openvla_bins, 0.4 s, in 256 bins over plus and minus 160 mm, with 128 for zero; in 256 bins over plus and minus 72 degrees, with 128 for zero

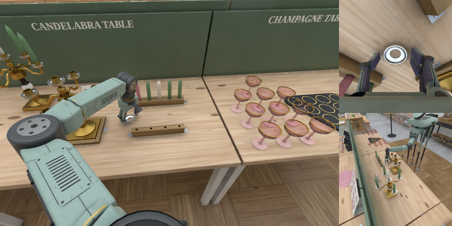R -215 21 834, -15 62 77, -64 54 -55, 76. Base. Camera 1353, 0 -71 -70

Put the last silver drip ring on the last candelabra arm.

128 128 128 128 127 127 111 128 128 128
